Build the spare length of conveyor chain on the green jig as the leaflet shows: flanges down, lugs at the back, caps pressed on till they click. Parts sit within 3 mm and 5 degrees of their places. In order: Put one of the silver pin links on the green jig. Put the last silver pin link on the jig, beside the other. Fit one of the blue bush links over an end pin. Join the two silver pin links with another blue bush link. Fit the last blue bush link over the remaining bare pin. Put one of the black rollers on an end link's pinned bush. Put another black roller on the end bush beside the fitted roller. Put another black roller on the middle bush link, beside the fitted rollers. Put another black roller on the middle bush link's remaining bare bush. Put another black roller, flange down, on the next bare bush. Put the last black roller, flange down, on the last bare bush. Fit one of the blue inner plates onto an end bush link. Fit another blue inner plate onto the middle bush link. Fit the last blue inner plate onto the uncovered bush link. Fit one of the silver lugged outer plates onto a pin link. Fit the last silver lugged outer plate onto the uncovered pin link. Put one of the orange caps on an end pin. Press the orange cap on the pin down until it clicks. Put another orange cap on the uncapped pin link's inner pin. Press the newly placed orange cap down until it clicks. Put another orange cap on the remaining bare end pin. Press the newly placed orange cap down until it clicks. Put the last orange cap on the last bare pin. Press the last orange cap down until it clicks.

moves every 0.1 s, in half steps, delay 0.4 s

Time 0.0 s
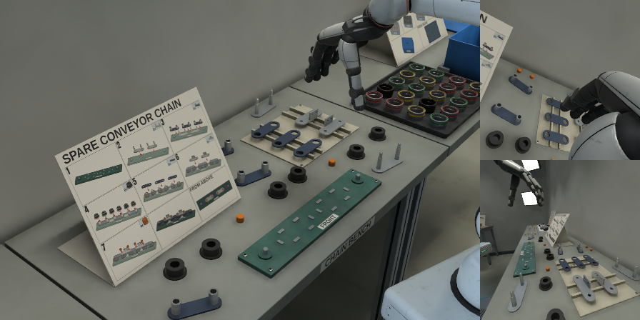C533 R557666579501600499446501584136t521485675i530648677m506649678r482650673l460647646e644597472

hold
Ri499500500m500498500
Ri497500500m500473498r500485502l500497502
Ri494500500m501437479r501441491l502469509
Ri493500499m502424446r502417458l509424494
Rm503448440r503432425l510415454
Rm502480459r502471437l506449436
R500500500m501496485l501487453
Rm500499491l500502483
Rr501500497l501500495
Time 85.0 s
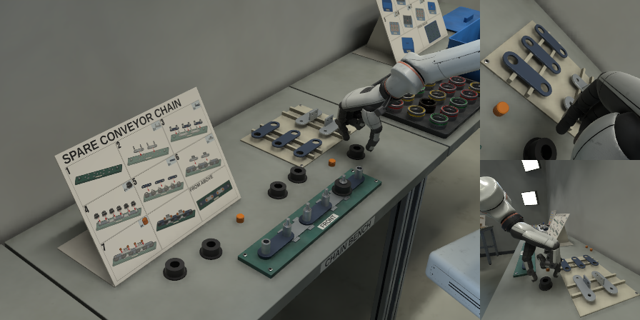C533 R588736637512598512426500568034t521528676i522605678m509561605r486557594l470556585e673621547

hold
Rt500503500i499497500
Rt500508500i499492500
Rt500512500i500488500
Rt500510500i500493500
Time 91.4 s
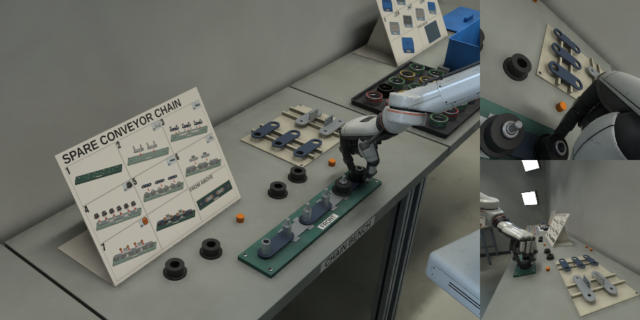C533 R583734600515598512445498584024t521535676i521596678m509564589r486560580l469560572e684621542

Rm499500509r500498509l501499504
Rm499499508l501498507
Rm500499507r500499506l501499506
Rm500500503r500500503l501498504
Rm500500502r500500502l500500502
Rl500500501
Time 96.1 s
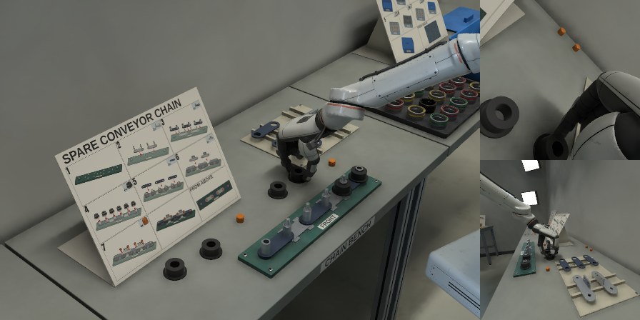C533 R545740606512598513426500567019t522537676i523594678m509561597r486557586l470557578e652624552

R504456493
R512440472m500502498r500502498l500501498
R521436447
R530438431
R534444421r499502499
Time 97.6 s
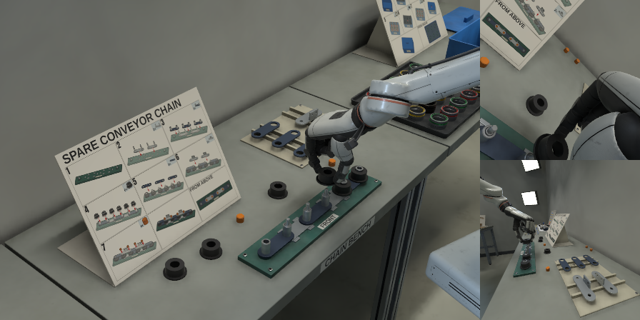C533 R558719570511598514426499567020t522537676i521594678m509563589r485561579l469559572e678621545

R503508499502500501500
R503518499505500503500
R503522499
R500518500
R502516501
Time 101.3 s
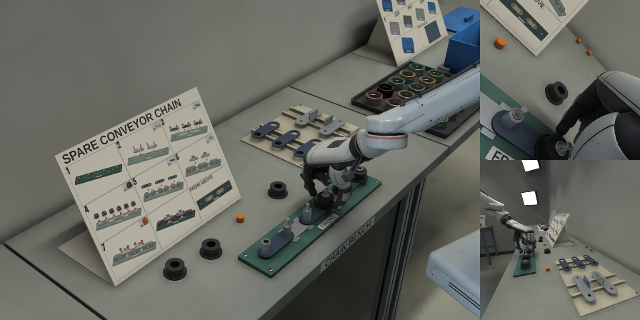C533 R558734570510598516426497567031t521530676i521603678m509561605r486556592l470556584e671621545

R484424513498488499500
R461440529498486499500
R439468544498484499500
R428500553498484499500
R427524555500486500500
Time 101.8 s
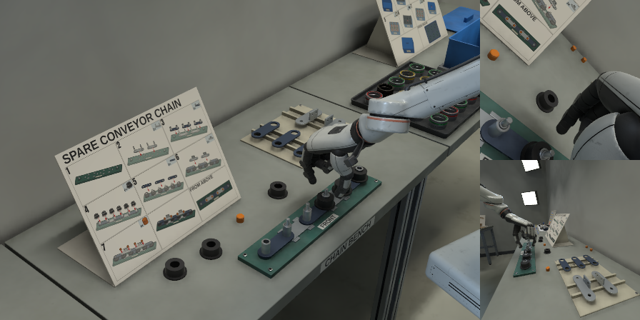C533 R556721571509598516423497563034t522528676i521605678m509561605r486557593l469556584e677621545

R433538549500486500500
R442542543501486503500
R460538531501490503500
R477532520501492503500
R489518509
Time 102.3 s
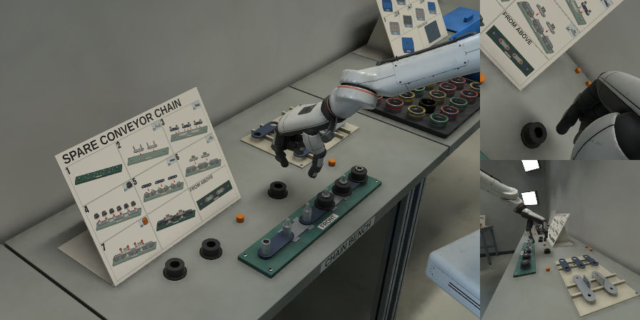C533 R538723584510598515414501551034t522528676i521605678m509561605r486557593l469556584e659622547

hold
hold
R504512498
R502526497
R501534496
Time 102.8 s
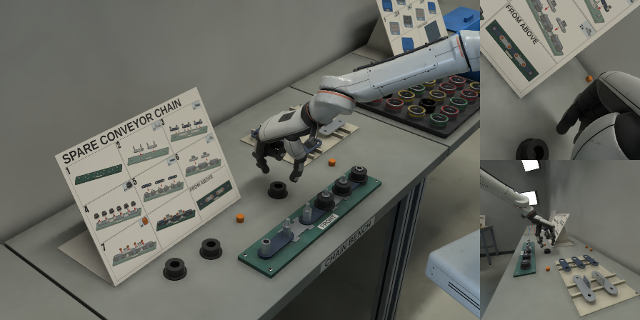C533 R531730589509598515411501546034t522528676i521605678m509561605r486557593l469556584e651624549

R499536497
R501532498
R501522498
R503512499
R503504499
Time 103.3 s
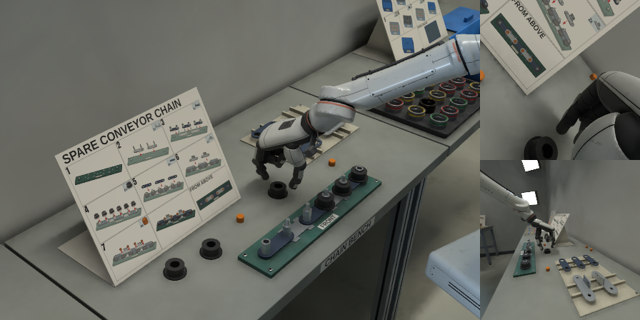C533 R531737588509598516411500546034t522528676i521605678m509561605r486557593l469556584e648625550

hold
Rt500503500i500497500
Rt500508500i500492500
Rt500512500i500488500
Rt500511500i500489500
Rt500504499i500495499m500500499
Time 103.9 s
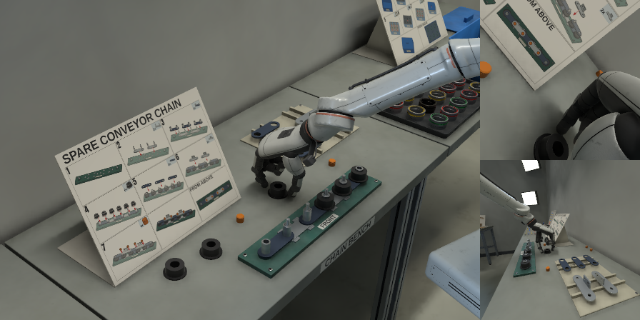C533 R531740588508598516411500546033t522528676i521604678m509561605r486557593l469556584e647625550

Rt501512497i502488496m500500496r500501497l501500497
Rt501521494i503479493m500500495r500500496l501501496
Rt502522494i503478494m500500495r500500496
Rt502524493i503477493m500500495r500500496l501501496
Rm500500496r500501496
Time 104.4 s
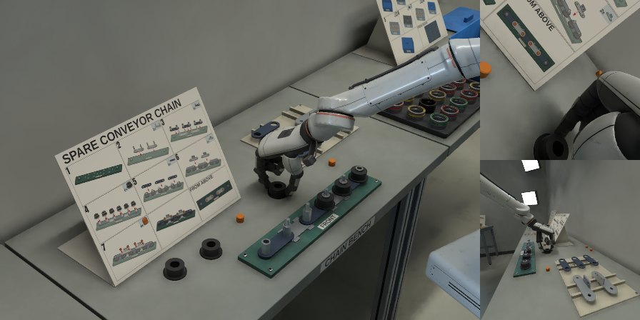C533 R531740588508598516411500546020t522537676i522595678m509562604r486557593l470556584e647625550

Rt502523494m500500496r500501496l501501497
Rm500500496r500501496l500501497
Rm500500496r500501496l500501497
R503494499m500501496r500501496l500501497
R503476499
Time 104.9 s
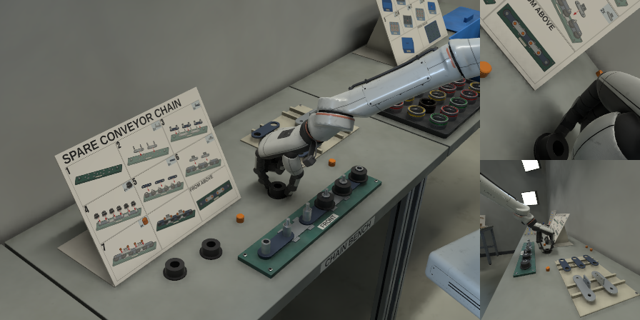C533 R531740588508598516411500546019t521538676i522594678m509562596r486558586l470557578e647625550

R505456496499502502500m500502498r499502498l500501498
R514442476499506502500
R522438452500512500500
R530438434501514498500m500500499r500502499
R535444427499516497500
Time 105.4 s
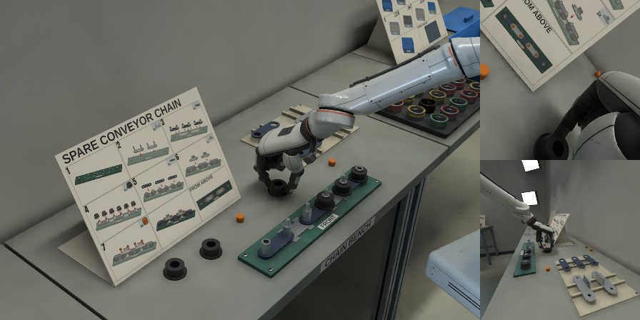C533 R531736588508599515412500547020t521538676i522594677m509563590r486559581l469559573e649625549

R537450424499516497500
R538458422499516497500
R538472422499514497500
R535486430498512496500
R523508451498510496500
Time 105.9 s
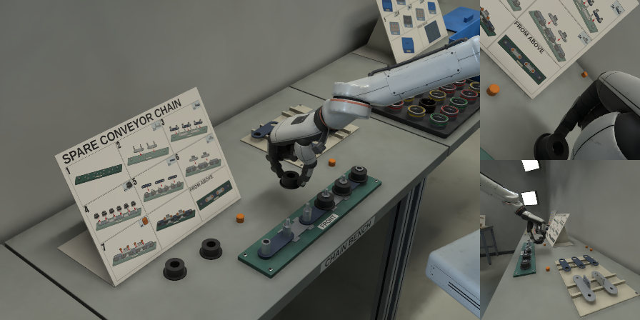C533 R539720570509599515418499558020t521538676i522594677m509564589r486561580l469560572e661622545

R512524475498508499500
R507522490
hold
Rt503524494
R500496500498500499500
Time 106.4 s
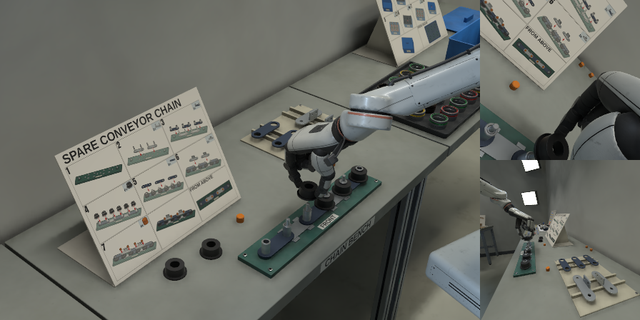C533 R546719555511598514425499567020t521538676i522594677m509564589r486561580l469560572e664621543

hold
hold
R503508499503500499500
R501516498506500502500
R500522500
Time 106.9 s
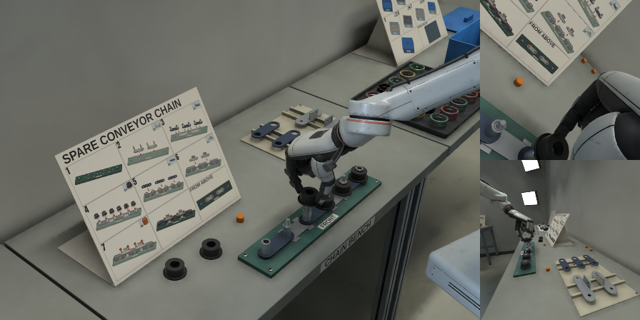C533 R546720554512598513426500567020t521538676i522594677m509564589r486561580l469560572e664621543

R500518500
R502516501
R503512499
R502510501
R502508501
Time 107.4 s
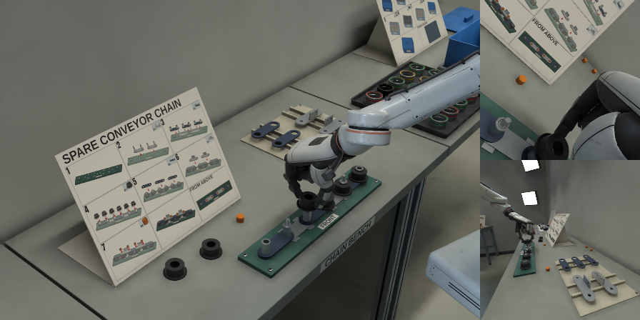C533 R546725554511598516425498567020t521538676i522594677m509564589r486561580l469560572e662622542

hold
hold
hold
R502506501
R503516502
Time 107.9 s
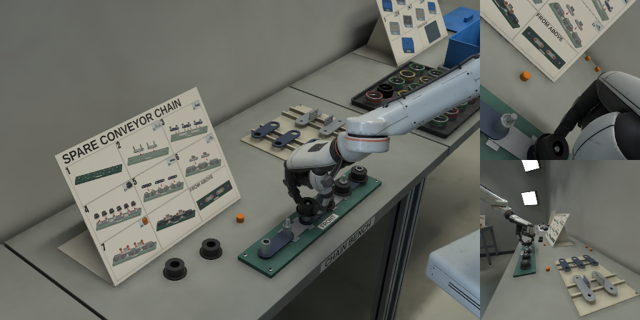C533 R546728554511598515425498567020t521538676i522594677m509564589r486561580l469560572e661622542

R503522502
R502520501
R502516501
R502512501t503518496i502483496
Rt501506499i501494499
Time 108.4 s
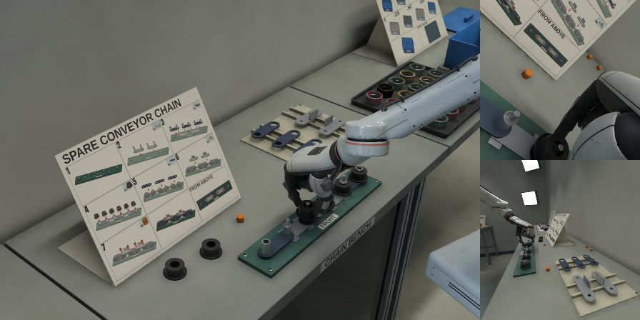C533 R546732555511598515426498567020t521538676i522594677m509564589r486561580l469560572e659622542

Rt500499500i500501500
Rt500499500i500501500
Rt500498500i500501500
Rt500498500i500502500
Rt500494500i500505500m500499503r500499502l500499502
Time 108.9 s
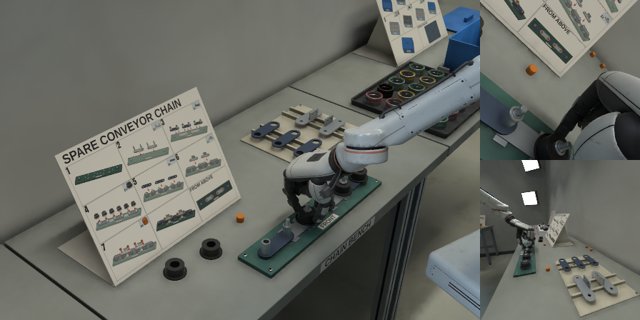C533 R546734555511598515426498567022t521537677i522596678m509564589r486561580l469560572e658622542

Ri500506500m500499508r500500505l500500504
Ri500504500m500497510r500499506l500498505
Rm500499510r500499504l501497508
Rm499500508r500496506
Rr500497507l501498504
Rm500501503r500498505l501500502
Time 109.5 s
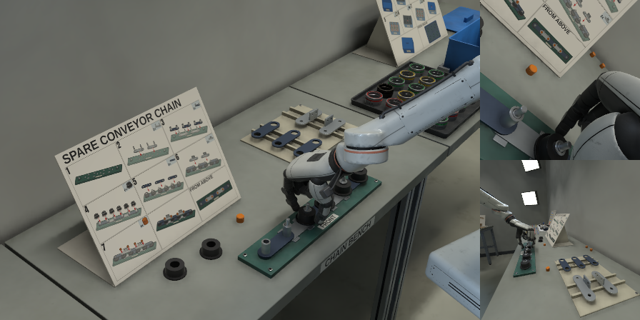C533 R546734555511598515426498567031t521531677i521602678m509562595r486561583l469559575e658622542

Rr500500503l501500502
Rm500500501r500500502
R502496501t500498500i500502500
R502478501
R498456499500496500500i500501500
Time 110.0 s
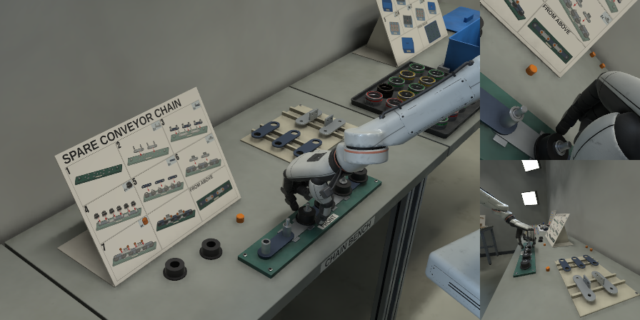C533 R546734555511598515426498567032t521530677i521604678m509562605r486557592l470556584e658622542

R479444488500486500500
R455444477498476499500
R433454467498470499500
R422470462497468501500
R414484459499468502500
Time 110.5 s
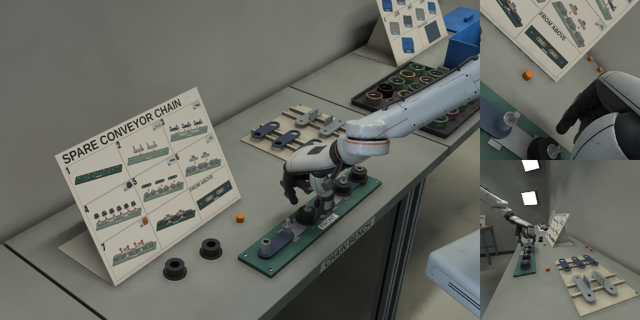C533 R542725553510598516421498561034t521528677i522605678m509562605r486557594l470556584e661622542

R410490459499468502500
R413496458499468502500
R414500459498468503500
R413508458496468502500
R414514459496468502500
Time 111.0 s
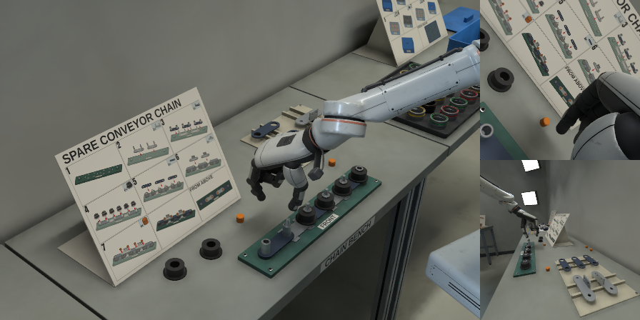C533 R519719542507598518406500535034t521528677i522605678m509562605r486557594l470556584e648625540

R422522462498470503500
R432530469498472503500
R454536479497478505500
R473534489497484505500
R492520497498492503500
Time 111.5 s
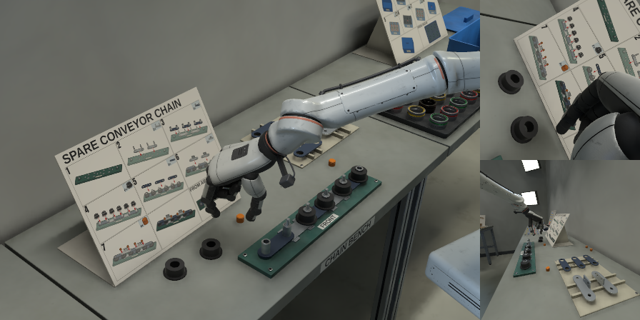C533 R498723532503598519400502508034t521528677i522605678m509562605r486557594l470556584e630633538

hold
R502500501
hold
R503502499
R503512499
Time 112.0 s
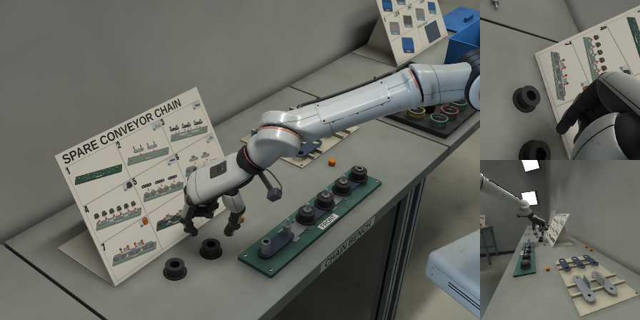C533 R490730529500598518400501496034t521528677i522605678m509562605r486557594l470556584e623638538

R502524501
R502534504
R502538504
R502532501
R502522501
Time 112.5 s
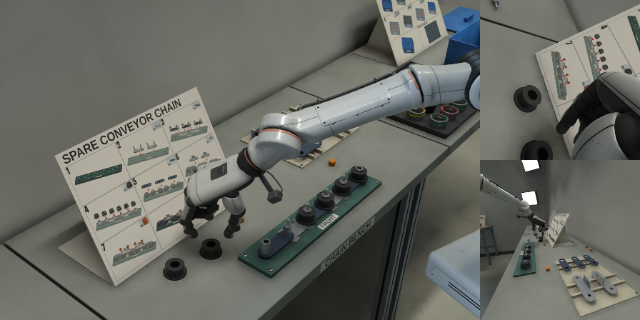C533 R490732529500598517400500496034t521528677i522605678m509562605r486557594l470556584e623638538

R502510501
hold
R503498499
Rt501503500i500497500
Rt501509500i500492500
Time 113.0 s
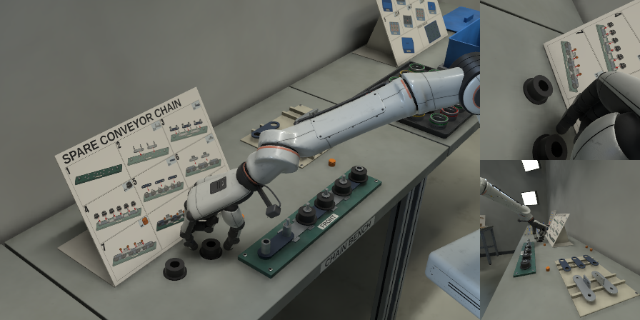C533 R490740529500598517400500496034t521528677i522605678m509562605r486557594l470556584e621640538

Rt500512500i499488500
Rt500502500i500496500
Rt500504499i500495499m500500499r500500499l500500499
Rt501513496i502487496m500500496r500500496l500500496
Rt502523494i503478494m500500495l501501496
Ri503479494m500500495r500500496l501501496
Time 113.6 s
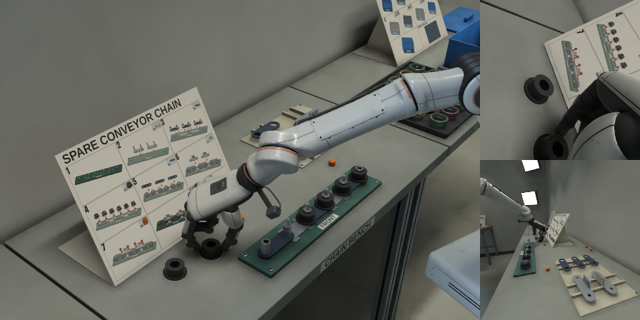C533 R490740529500598517400500496021t521536677i521597678m509561605r486557594l470556584e621639538

Rt502523494i503478494m500500495r500500496l501501496
Rm500500496r500500496
Rm500500496r500501496l500501497
Rm500500496r500501496l500501497
Rm500500496r500501496l500501497
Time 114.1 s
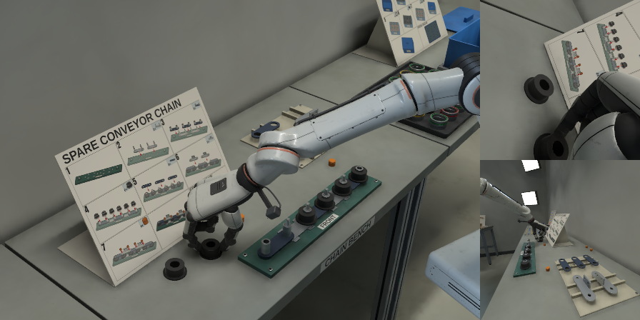C533 R490740529500598517400500496019t522538676i522595677m509562599r486557589l470557580e621640537

R502494501m500501496r499501497l500501497
R502478501
R506458502500502500500m500502498r499502498l500501498
R527446506500510500500
R551444510500518500500
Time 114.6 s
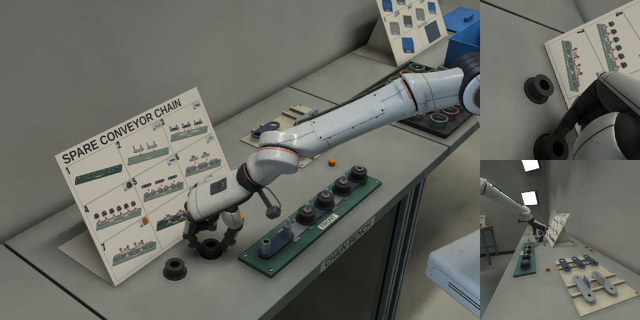C533 R490740529500598517400500496019t522538676i522595678m509562592r486558582l469558574e621639538

R568446514500524500500m500500499r500502499
R574450519500526500500
R580456520501526498500
R583460520501526498500
R583466520501526496500
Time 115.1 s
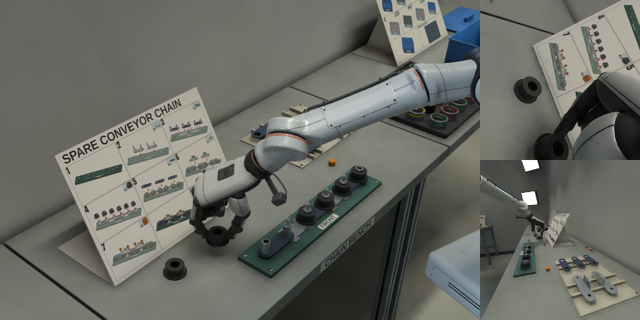C533 R497729531500599517400499505020t521538676i522595678m509564590r486560580l469559572e631633538

R582470521501526496500
R579482519502524497500
R573496517502522497500
R552514513501518496500
R529524507501514496500
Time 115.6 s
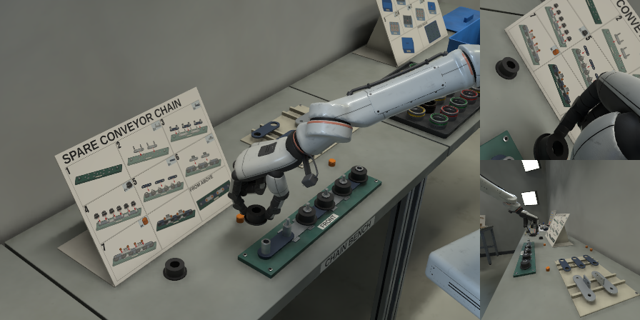C533 R519718536504599516405499530020t521538676i522595678m509564589r486561579l469559572e650624540

R512518503
R504506501
hold
R502498501
hold
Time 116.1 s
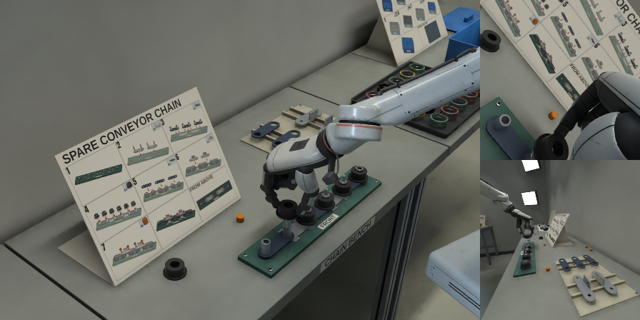C533 R533720539507599515411500545020t521538676i522595678m509564589r486561579l469559572e657623541

hold
R503506499503500502500
R501516498507500504500
R501522498t504523494
R503520499
R503514502
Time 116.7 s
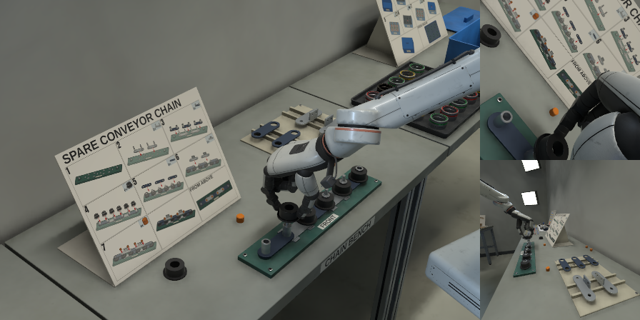C533 R533721539508598516411500545020t521538676i522595678m509564589r486561579l469559572e656623540

R502510501
R502508501
R502508501
R502504501
hold
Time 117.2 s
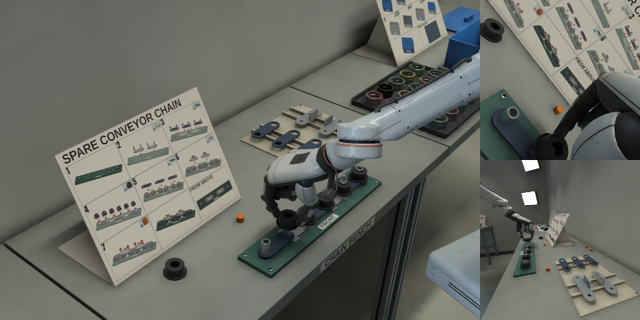C533 R533726539506598519411497545020t522538676i522595678m509564589r486561579l469559572e655623540

hold
R502506501496500499500
R502516504492500502500
R502520504494500501500
R502518501
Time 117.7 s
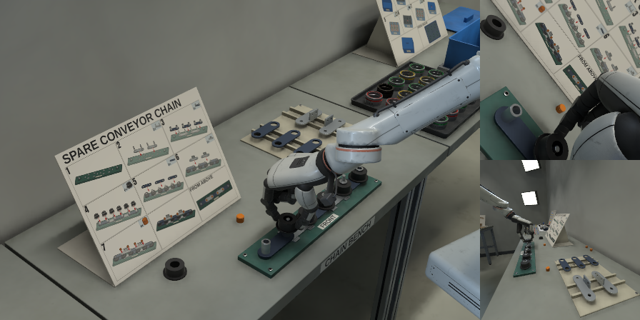C533 R533728539506598519411497545020t522538676i522595678m509564589r486561579l469559572e654623540

R503516499
R502512501t502518496i502483496
Rt500506499i500494499
R502498501t500499500i500501500
Rt500499500
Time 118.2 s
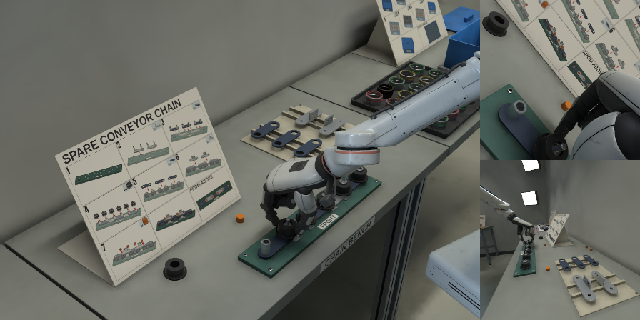C533 R533733539507599515411499546020t522538676i522595678m509564589r486561579l469559572e653624540

Rt500498500i500501500
Rt500498500i500502500
Rt500494500i500505500m500499503r500499502l500499502
Ri500506500m500499508
Ri500503500m500497510r500497508l501497507
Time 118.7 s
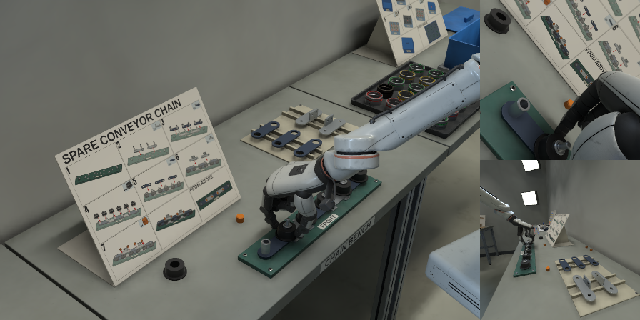C533 R533734539506599515411499545024t522536676i522597678m509564589r486561579l469559572e652624540

Rt499498500m500499510r500498506l501498504
Rm500500508l501498508
Ri499500500r500500503
Rm500500503l501500505
Rr500500503
Rr500500503l501500502
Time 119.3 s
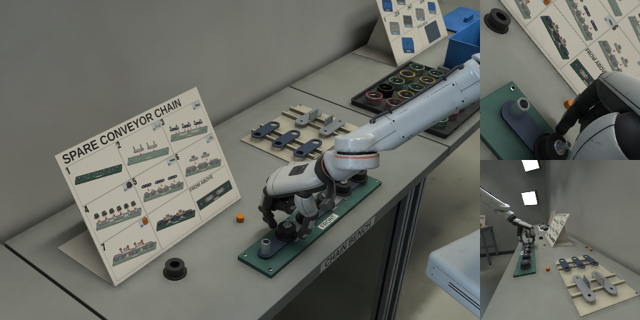C533 R533734539506599515411499545031t522530676i522603678m509561601r486558587l469556578e652624540

R502496501t500498500i500502500r500500503
R502478501r500500503
R500456500500498500500r500499502
R490436493500488500500
R475430488500478500500
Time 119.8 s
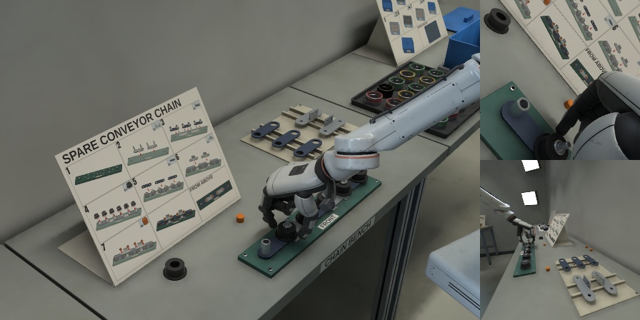C533 R533734540506599515411499545032t521529676i521603678m509561605r486558592l470555585e652624540

R451438477500474500500
R430458468501472498500
R419480463501472498500
R416494463499472502500
R416506463499472502500
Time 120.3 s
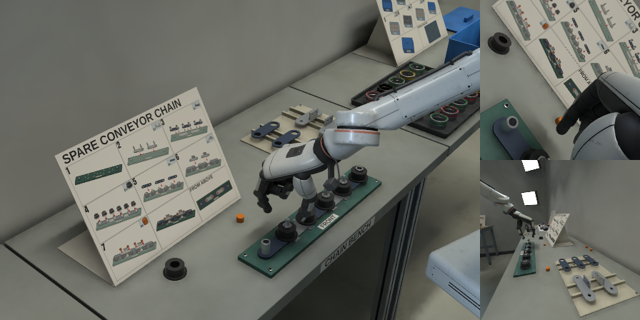C533 R527719536504599516405498533034t521528676i521605678m509561605r486557594l470555585e654623540

R415510462499472502500
R415516462498472503500
R415518462498472503500
R416524463498472503500
R418526464498472503500
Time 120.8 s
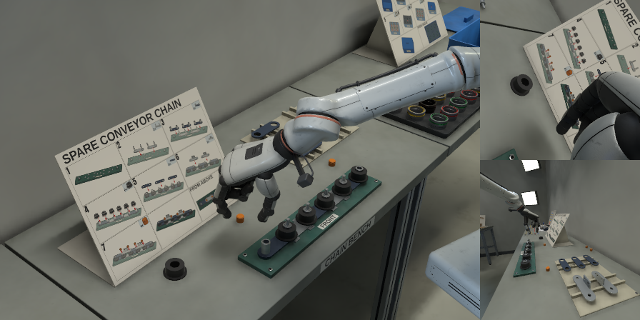C533 R503718526502598518400501506034t521528676i521605678m509561605r486557594l470555585e636630537

R424526466498476503500
R434526470498478503500
R448528477498480503500
R464524485498486503500
R483514493
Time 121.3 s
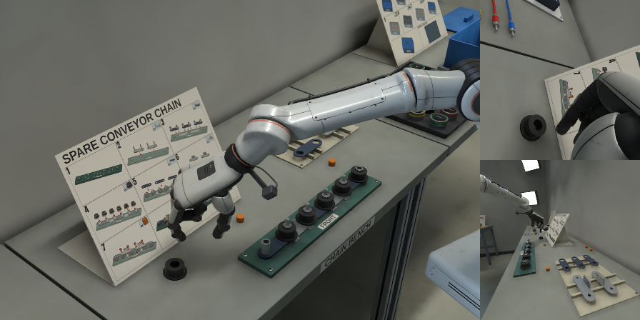C533 R480724516498598518402502480034t521528676i521605678m509561605r486557594l470555585e615645534

hold
R503500499498500503500
R503498499
hold
R502500501
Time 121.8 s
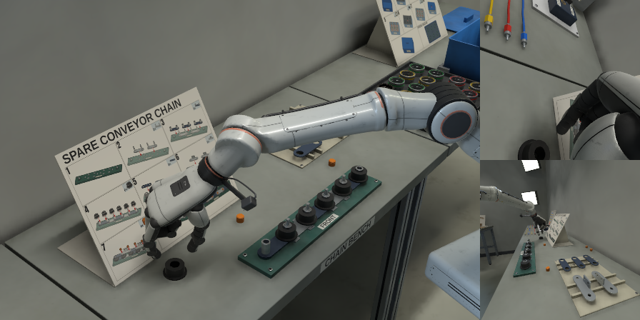C533 R471730512496598517405501470034t521528676i521605678m509561605r486557594l470555585e607654533

R502512501
R503526499
R503536499
R503536499
R502532501
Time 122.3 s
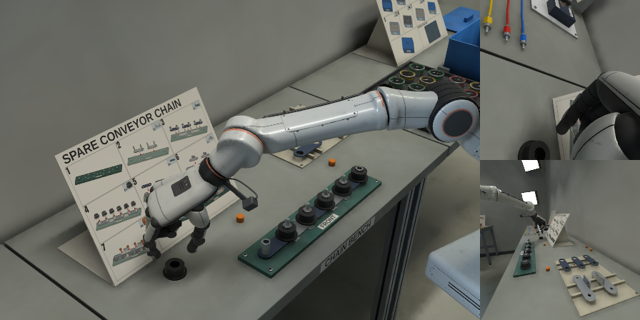C533 R471731512495599516405500470034t521528676i521605678m509561605r486557594l470555585e607653533

R502522501
R502510501
R503502499
hold
Rt500503500i500497500
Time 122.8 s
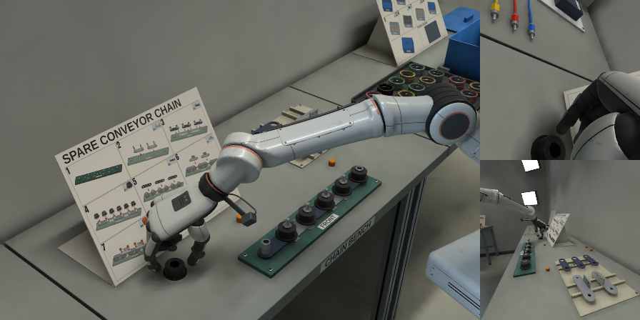C533 R471740512495599516405500470034t521528676i521605678m509561605r486557594l470555585e606655533

Rt500508500i500491500
Rt500512500i500488500
Rt500506500i500493500
Rt501504499i501495499m500500499r500500499l500500499
Rt501513497i502487496m500500496r500500496l500500496
Rt502522494i503478493m500499495r500500496l501500496
